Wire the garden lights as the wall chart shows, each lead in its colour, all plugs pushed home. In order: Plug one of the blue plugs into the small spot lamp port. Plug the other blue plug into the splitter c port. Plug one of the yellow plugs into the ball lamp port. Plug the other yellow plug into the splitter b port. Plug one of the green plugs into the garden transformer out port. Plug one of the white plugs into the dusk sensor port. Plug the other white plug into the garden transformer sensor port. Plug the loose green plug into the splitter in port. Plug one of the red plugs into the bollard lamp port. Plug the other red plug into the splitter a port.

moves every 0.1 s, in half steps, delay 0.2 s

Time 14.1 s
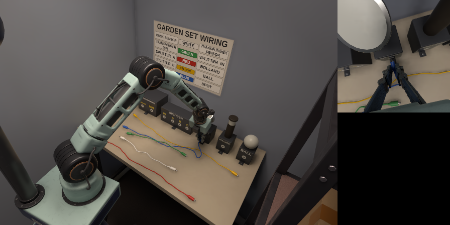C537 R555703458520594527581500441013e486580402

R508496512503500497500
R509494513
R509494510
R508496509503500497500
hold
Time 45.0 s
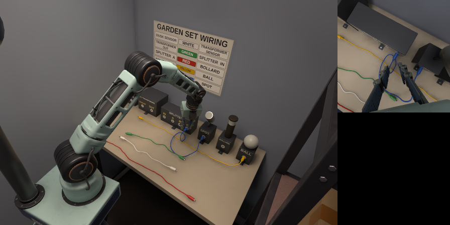C537 R531691471495596526598500520032e483575399

R409504557501462501500
R411504556500464500500
R412506555500464500500
R411508556500464500500
R411512556500466500500
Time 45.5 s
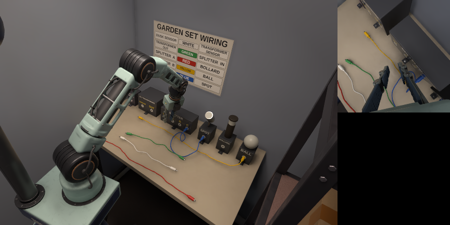C537 R506692486486597522585500553032e478576406

R411514556501470501500
R412516558501472501500
R416518554500476500500
R418516552500482500500
R431512543500486500500
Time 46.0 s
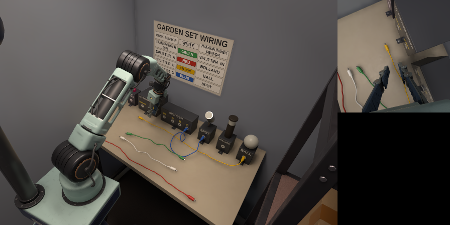C537 R481696501480596517566500576032e473581417

R449510533501490501500
R468508521501494501500
R482504510
R493500504
hold
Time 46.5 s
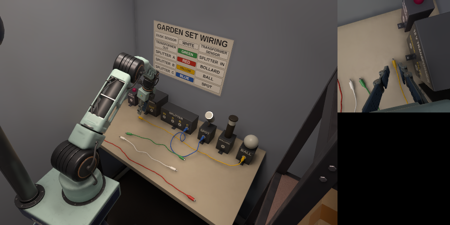C537 R467699510478596515557501582032e467587425

R499500501
hold
R500500500
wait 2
R500508500
R501518501500498500500
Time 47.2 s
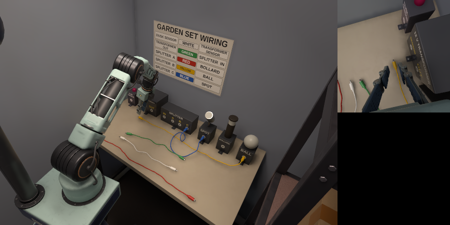C537 R466699511478596515557501582032e467587425

R500534503
R500546503501496499500
R500550503
R499542501
R500528500e495514512
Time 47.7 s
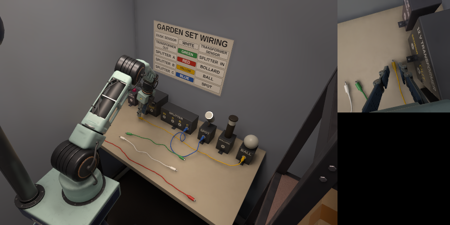C537 R466705511478596515556500583032e468591428

R500516500
R501506501
hold
hold
R500502500500500500468
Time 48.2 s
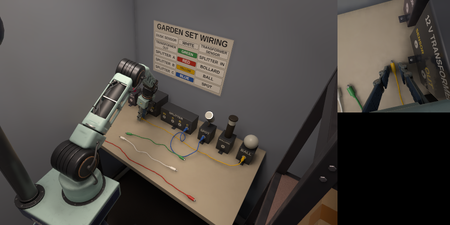C537 R466712511478596515555500583032e468595430

hold
hold
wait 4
R500500500
hold
hold
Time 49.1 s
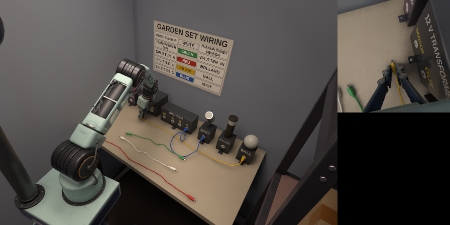C537 R466713511478596515555500583014e468595430

hold
hold
R500490500
R501478499500504500500
R503464497500512500500
R507454493500520500500
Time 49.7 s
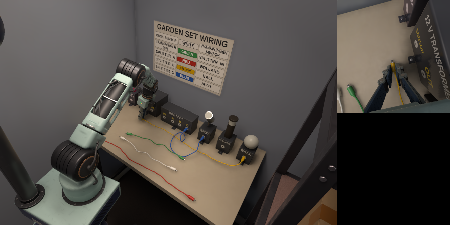C537 R466712511478596515555500583013e468594430

R518454487500528500500
R528462477499534501500
R534474472499536501500
R540482470499538499500
R543490467499538499500
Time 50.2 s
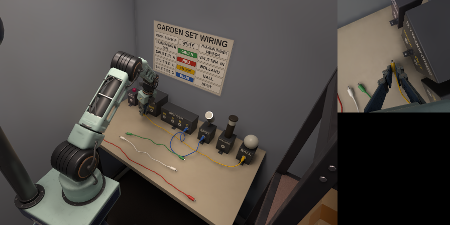C537 R470701508481596519572500570013e466584424

R542494465500538500500
R540498467500536500500
R541500468500536500500
R543502467499538501500
R543500467499538499500
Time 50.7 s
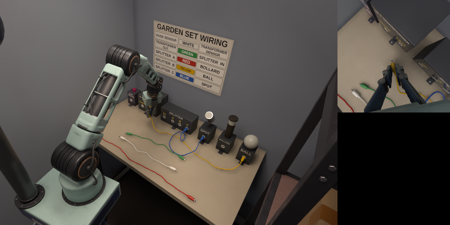C537 R481698499490596524592500540013e464576417

R542500465499536499500
R540500467500536500500
R543502467500538500500
R543502467500538500500
R540500467500538500500
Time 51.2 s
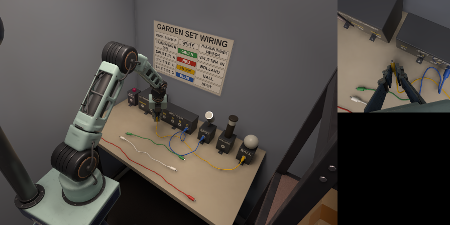C537 R493698490498596526600500505013e463572413

R541500468499536499500
R544504468499538499500
R547506471500538500500
R548508479500536500500
R549512486500534500500
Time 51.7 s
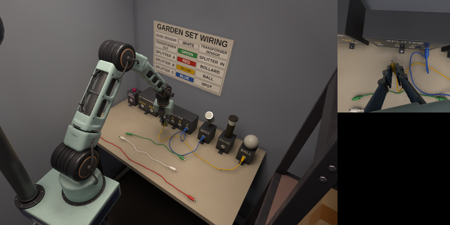C537 R505699481508596525595500469013e461571412

R545516502499530499500
R537518515499520499500
R525516518500512500500
R514510512
R505502506
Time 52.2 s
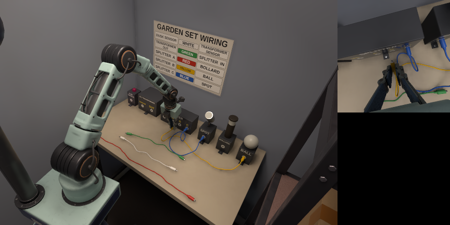C537 R517702480515597521582500443013e462576418

hold
R501500501
hold
hold
hold
R504500502
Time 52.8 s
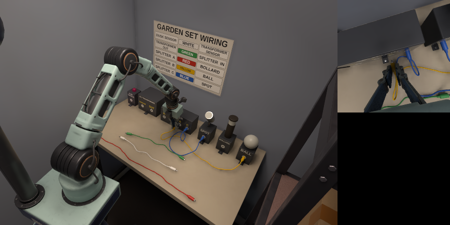C537 R519704481515597521581500441013e463578419

R508500503
R511500506
R510500508
R507502507
R507500507
R507500507
